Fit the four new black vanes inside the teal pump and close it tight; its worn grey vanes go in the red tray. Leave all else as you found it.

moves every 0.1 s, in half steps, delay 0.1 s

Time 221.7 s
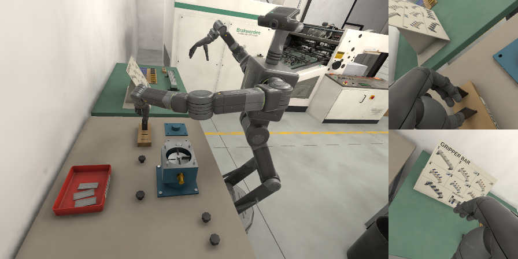C533 R521573580500600500400500501096t515488623i521606624m504606625r487607622l472604602e599565621 L455641468501600500521500402015t515468625i524439625m507438625r490460566l479461560e522578405

L501516497
L504512499
hold
hold
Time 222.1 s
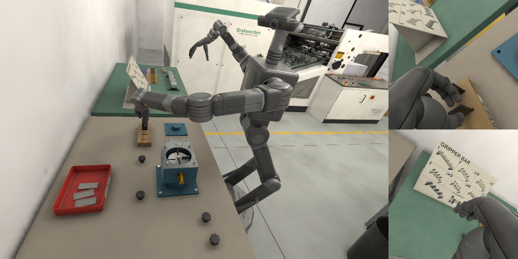C533 R521573580500600500400500501096t515488623i521606624m504606625r487607622l472604602e599565621 L455644468500600500521500402015t515468625i524439625m507438625r490460566l479461560e523580405

L501498497t500496500i500502500m500502500
Lt500494500i500505500m500504500
Lt500494500m500504500
Lt500494500i500505500m500505500
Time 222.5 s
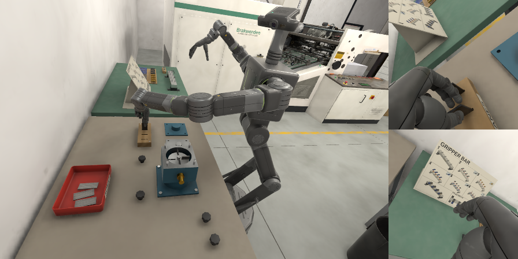C533 R521573580500600500400500501096t515488623i521606624m504606625r487607622l472604602e599565621 L455644468500600500521500402008t515464625i524442625m507441625r490460566l479461560e523580405

Lt500495500i500505500m500505500
Lt500495500i500505500m500505500
Lt500495498i499501499m500501499
L501500497t501489496i499503498m499502498r500500498l500499499
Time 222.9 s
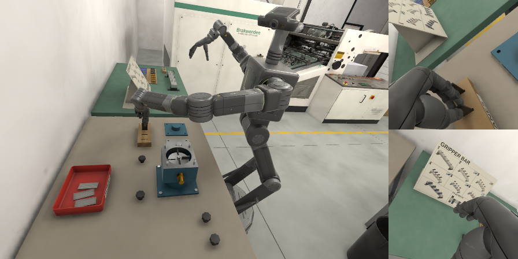C533 R521573580500600500400500501096t515488623i521606624m504606625r487607622l472604602e599565621 L455644468500600500521500402001t515461626i524446626m507445626r490460566l479461560e523580405

Lt502484494i498505497m499505497r500500497l500500497
Lt502485494i498507497m499507497
Lr500500497l501500497
Lr500500497
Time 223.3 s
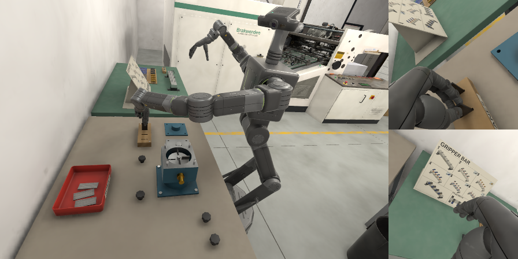C533 R521573580500600500400500501096t515488623i521606624m504606625r487607622l472604602e599565621 L455645468500600500521500402000t515459624i523445625m506444625r490460564l479461557e523580406

Lr500500497l501499498
Lr500500497l500500498
hold
Lt501486495r500500497l500500498
hold
L504494499
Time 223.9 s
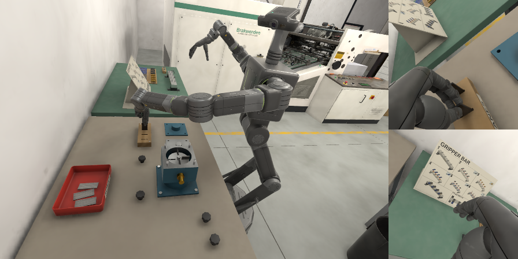C533 R521573580500600500400500501096t515488623i521606624m504606625r487607622l472604602e599565621 L455645468500600500521500402000t515459624i523445625m506445625r491460559l479461553e523581406

L504488499r499499499l500499499
L501476497
L501464497
L501460497r500499499l500499499
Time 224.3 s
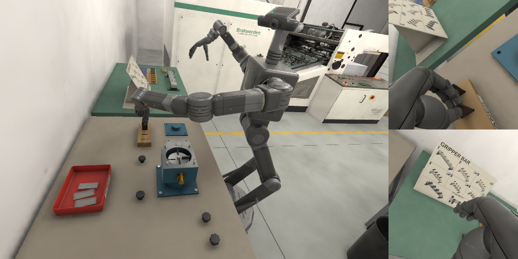C533 R521573580500600500400500501096t515488623i521606624m504606625r487607622l472604602e599565621 L455642468500600500521500402000t515459624i523445625m506445625r490459557l479460552e523579405

L502460499e497474497
L502468499e497476499
L501476497r500498499
L503488497
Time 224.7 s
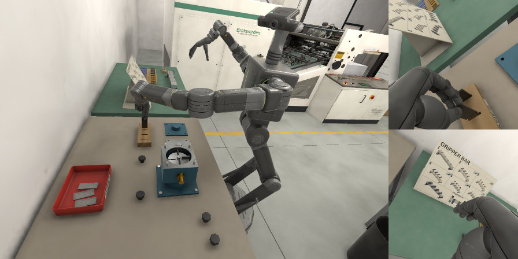C533 R521573580500600500400500501096t515488623i521606624m504606625r487607622l472604602e599565621 L455635468500600500521500402000t515459624i523445625m506445625r490458556l478459551e522574404

hold
hold
hold
hold
L510484484
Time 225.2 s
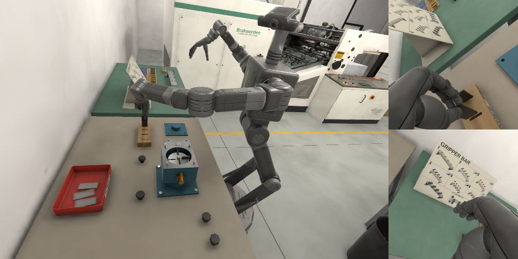C533 R521573580500600500400500501096t515488623i521606624m504606625r487607622l472604602e599565621 L455633468500600500521500402000t515459624i523445625m506445625r490457556l478459551e522574403

L521468466
L537442436
L551420409
L563400388e561446393
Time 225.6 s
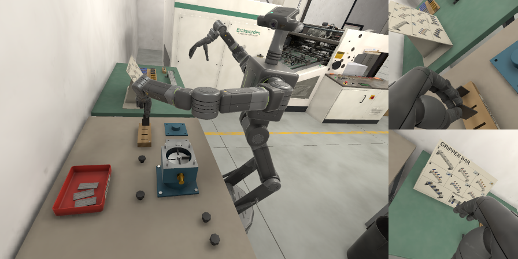C533 R521573580500600500400500501096t515488623i521606624m504606625r487607622l472604602e599565621 L461625458499600500521500402000t515459624i523445625m506445625r490457556l478459551e526570394

L570396382e574450395
L573402379e583458403
L571420379e586476414
L570446377501500497500e591492421
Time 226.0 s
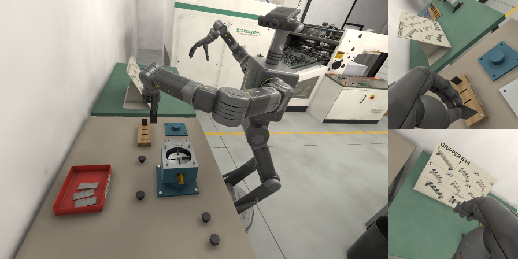C533 R521573580500600500400500501096t515488623i521606624m504606625r487607622l472604602e599564621 L475604433499600500521501402000t515459624i523445625m506445625r490457556l478459551e541560371

L570470377502500499500e593504429
L570486377502500499500e594508439
L570496377504500499500
L565504387
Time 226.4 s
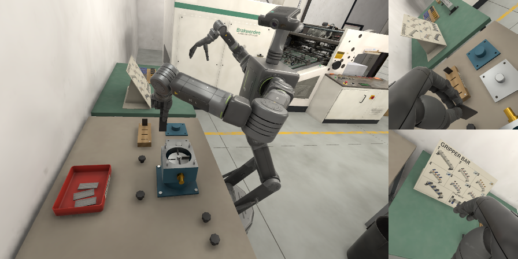C533 R521573580500600500400500501096t515488623i521606624m504606625r487607622l472604602e599564621 L490599407498600502522502402000t515459624i523445625m506445625r490457556l478459551e561560356

L557510400502502499500
L539532431
L521548460500500500500
L507548483
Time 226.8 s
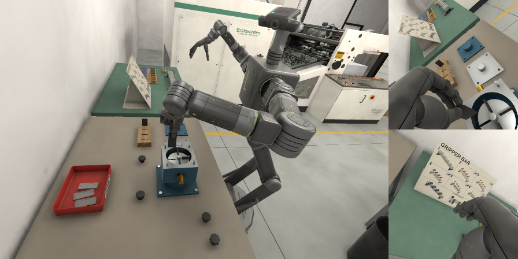C533 R522572579500600500400500501096t515488623i521606624m504606625r487607622l472604602e599565621 L501603389498600504521504402000t515459624i523445625m506445625r490457556l478459551e577564349

L503536495
L500518500
hold
hold
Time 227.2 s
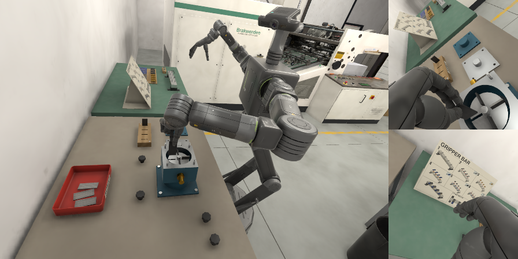C533 R521573580500600500400500501096t515488623i521606624m504606625r487607622l472604602e599565621 L502610387498600504521504402000t515459624i523445625m506445625r490457556l478459551e579566348

Lt501487495i499507498m500507496
hold
L498498501
L496498501
hold
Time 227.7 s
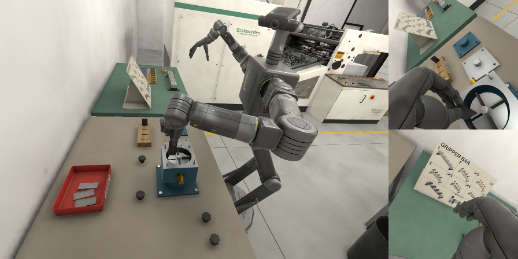C533 R521573580500600500400500501096t515488623i521606624m504606625r487607622l472604602e599565621 L501610387498600503521504402000t514459624i524445625m507445625r490457556l478459551e579566348

hold
hold
L504508499504498501500
L507518496507496502500
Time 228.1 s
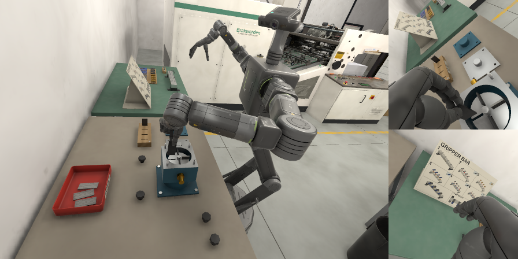C533 R521573580500600500400500501096t515488623i521606624m504606625r487607622l472604602e599565621 L501610388498600504521504402000t514459624i524445625m507445625r490457556l478459551e579566348

L505522496505498503500
L502518499503500501500
L498516501
L498514501
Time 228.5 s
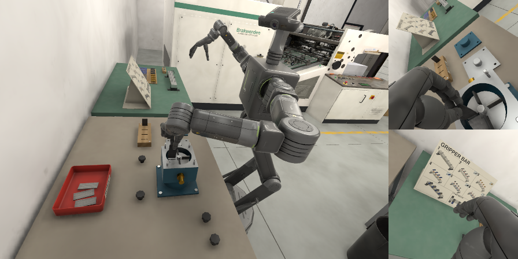C533 R521572579500600500400500501096t515488623i521606624m504606625r487607622l472604602e599565621 L502614387497600507523508403000t514459624i524445625m507445625r490457556l478459551e581567347

L499510503
L500508500
L500506500
L500504500
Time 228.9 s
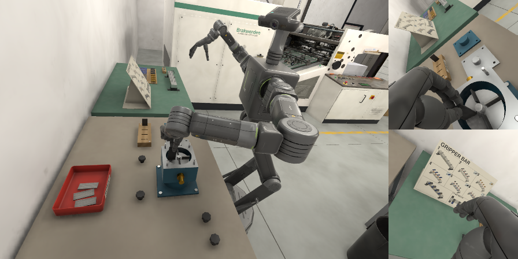C533 R521573580500600500400500501096t515488623i521606624m504606625r487607622l472604602e599565621 L502617387497600507523508403000t514459624i524445625m507445625r490457556l478459551e581567347

hold
hold
hold
L500510500
L500522500499500498500
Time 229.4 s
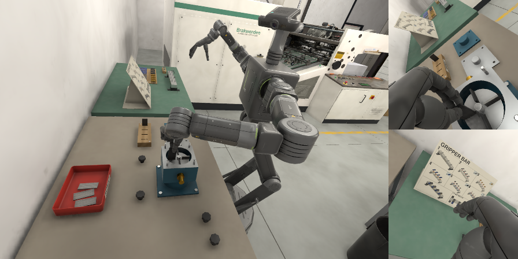C533 R521573580500600500400500501096t515488623i521606624m504606625r487607622l472604602e599565621 L502617387497600507523508403000t514459624i524445625m507445625r490457556l478459551e581567347

L500534500501500496500
L498538501
L498536501501500497500e492500500
L500530500
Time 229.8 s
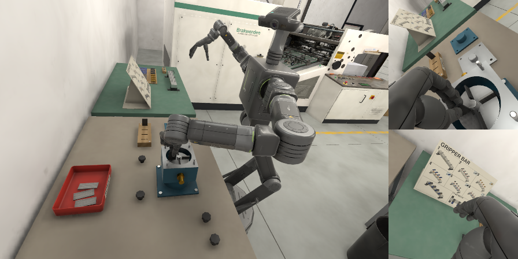C533 R521573580500600500400500501096t515488623i521606624m504606625r487607622l472604602e599565621 L502624387499600507523508403000t515459624i524445625m507445624r490457556l478459551e579569348

L499520498
L502512499499500498500t501490497i499505498m499505498
Lt500497499i500502499m500502499
L499502498t500501500i500499500m500499500
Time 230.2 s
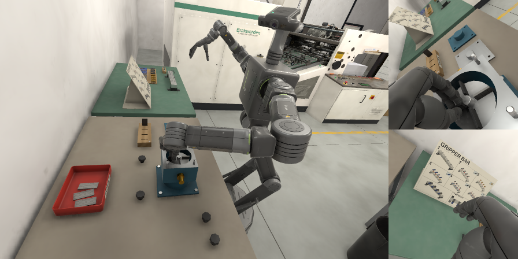C533 R521573580500600500400500501096t515488623i521606624m504606625r487607622l472604602e599565621 L502629387500600508523508403000t514459624i524445626m507445625r490457556l478459551e578569348

Lt500501500i500499500
L502500499t500502500i500498500m500499500
Lt500503500i500498500m500498500
Lt500506500i500496500m500496500r500501501l500501501
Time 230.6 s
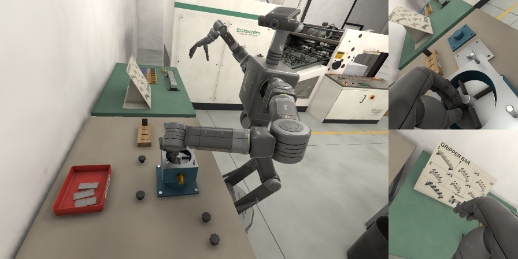C533 R521573580500600500400500501096t515488623i521606624m504606625r487607622l472604602e599565621 L502629387500600508523507403003t514461624i524443626m507443625r490457556l478459551e578569348

Lt500507500m500495500r500501502l501502503
Lt501506500i500498500m500498500r500502506l500502505
Lt501505500r500501504
Lm500501500r500501507l500500502
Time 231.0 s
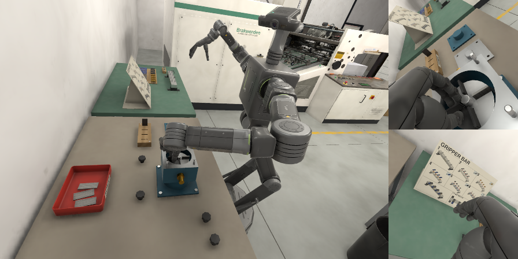C533 R521573580500600500400500501096t515488623i521606624m504606625r487607622l472604602e599565621 L502629387500600508523507403013t515467624i524439626m507438625r490458559l479461554e578569348

Ll501500502
Lr500501503
Lt500500501r500500501l500500502
Ll500500502
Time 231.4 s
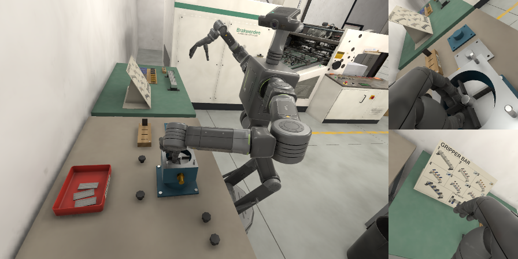C533 R521573580500600500400500501096t515488623i521606624m504606625r487607622l472604602e599565621 L502629387500600508523507403015t515469624i524439626m507439625r490460565l479461557e578569348

L500498500t500499501
L500490500t500499500
L500480500t500499500l500500501
L505462503498500501500t500499500
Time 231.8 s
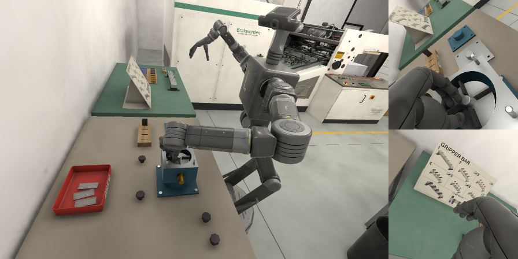C533 R521573579500600500400500501096t515488623i521606624m504606625r487607622l472604602e599565621 L502628387500600508523507403014t515468625i524439626m507439625r490460566l479461559e578569348

L514450506496500499500
L533454511492502500500
L549468516488504502500
L549484516492502500500
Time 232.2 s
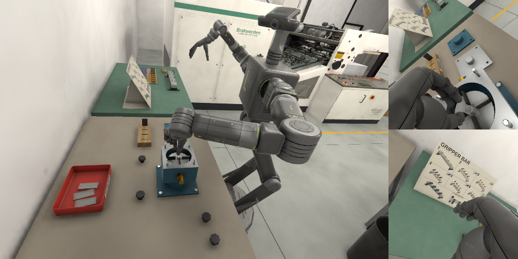C533 R521573579500600500400500501096t515488623i521606624m504606625r487607622l472604602e599565621 L506620388500600504522504403014t515468625i524439626m507439625r490460566l478461560e582567347

L535498512
L518510505499500498500
L504516501
hold
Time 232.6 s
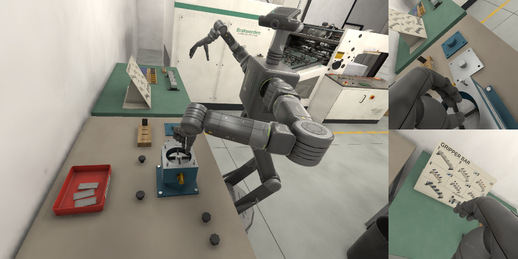C533 R522572580500600500400500501096t515488623i521606624m504606625r487607622l472604602e599565621 L514619391500600500521500402014t515467625i524439626m507439625r490460566l478461560e589567346

hold
hold
hold
L500514500
L498528501500502500500
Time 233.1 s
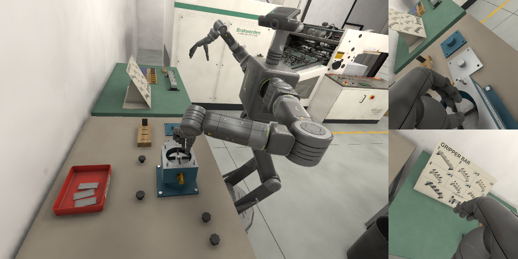C533 R521573580500600500400500501096t515488623i521606624m504606625r487607622l472604602e599565621 L514620391500600500521500402014t515467625i524439626m507439625r490460566l478461560e589567346

L498534501
L498530501
L500524500
L500516500t500496500i500504500m500502501
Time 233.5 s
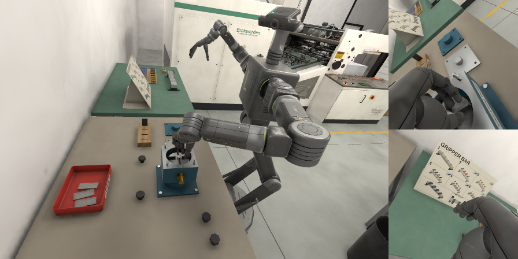C533 R521573579500600500400500501096t515488623i521606624m504606625r487607622l472604602e599565621 L513627391500600500521500402014t515467625i524439626m507439625r490460566l478461560e588568346

L500508500t500493500i500506500m500504501
Li500506500m500505500
Lt500493499i500507499m500506499
Lm500506499
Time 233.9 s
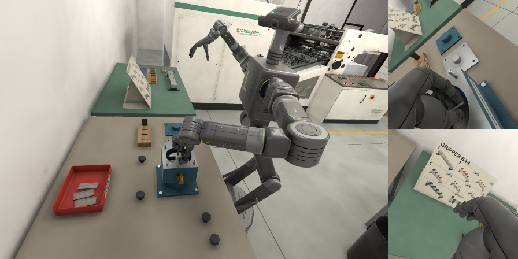C533 R521573580500600500400500501096t515488623i521606624m504606625r487607622l472604602e599565621 L514629391500600500521500402004t515462625i524444626m507443626r490460566l478461560e588568346

Lt500497499i499502499m499501499
Lt500492498i498503499m499502499l501500499
L500494500t501488496i498505498m499503498r500500497l501500497
L498486501
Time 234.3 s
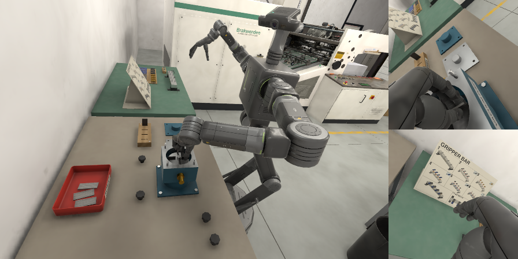C533 R521573580500600500400500501096t515488623i521606624m504606625r487607622l472604602e599565621 L514629391500600500521500402001t515461625i524445626m506445625r490460566l479461559e588568346

L498474501i499506498m500505498r500500497l501500497
L500464500t501490497r500500497l501500498
L500450500l500500498
L500442500r500500497l500500498
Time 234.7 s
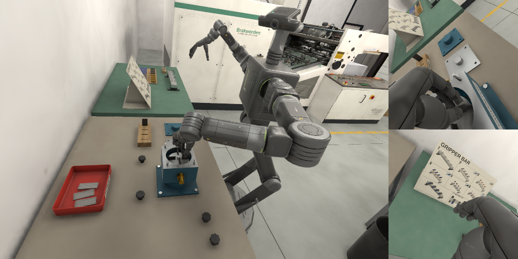C533 R521573579500600500400500501096t515488623i521606624m504606625r487607622l472604602e599565621 L514624391500600500521500402000t515460625i524446626m506445625r490460562l480461556e588568346

L500442500
L498450501r500499497l500499498
L498460501
L498472501
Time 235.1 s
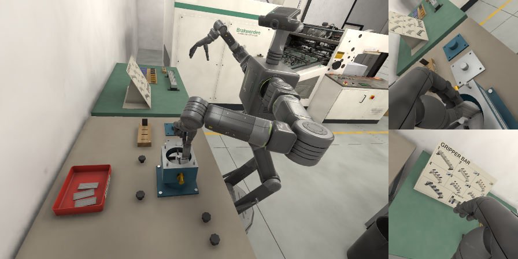C533 R521573580500600500400500501096t515488623i521606624m504606625r487607622l472604602e599565621 L514612391500600500521500402000t515460625i524446626m507445625r491460559l479461553e589567346

L500484500r499499498l500499499
hold
hold
Lr500498499l500499499
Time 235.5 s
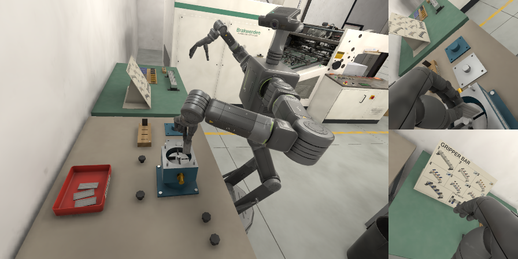C533 R521573580500600500400500501096t515488623i521606624m504606625r487607622l472604602e599565621 L514609391500600500521500402000t515460625i524446626m507445625r490458556l478459551e589566346

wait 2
L485490498500492500500
L465480496500482500500
L434482491500466500500
Re500500500 L408490487500450500500e459488509
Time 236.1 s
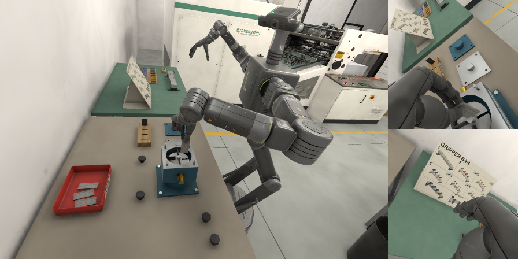C533 R522572579500600500400500501096t515488623i521606624m504606625r487607622l472604602e599565621 L510607390500600500527500404000t515460625i524446626m507445625r490457556l478458551e587566346

L388498485500438500500e445486513
L375498483499430503500e436488518
L371500482499428503500e434488523
L370500480501426504500e431484528
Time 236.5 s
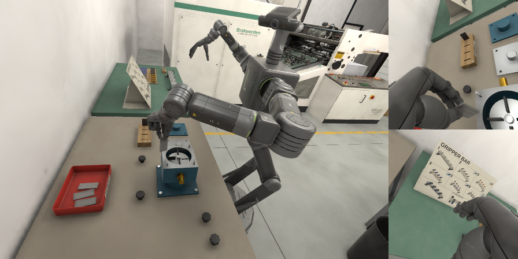C533 R521572579500600500400500501096t515488623i521606624m504606625r487607622l472604602e599564621 L488606387500600500565500424000t515460625i524446626m507445625r490457556l478458551e575564349

L373500481503426510500
L374504481505428515500
L374522481505426523500
L376544480503426529500
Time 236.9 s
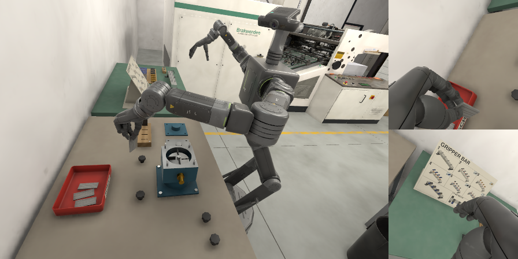C533 R521573580500600500400500501096t515488623i521606624m504606625r487607622l472604602e599565621 L460606383495600502595505468000t515460625i524446626m507445625r490457556l478458551e560561356

L386564483499432532500
L393576487497438530500
L410584493494448527500e424544572
L427584494492458521500
